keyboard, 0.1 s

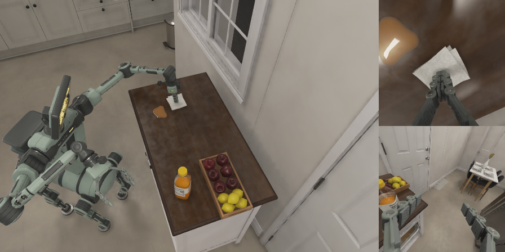R -244 1017 436, 68 47 -57, -64 0 -77, 100. L -65 1296 1181, 14 99 4, 3 -5 100, 0. Camera 2226, 1 80 60, 100 -1 0

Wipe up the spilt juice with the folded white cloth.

L> a11 s10 j1
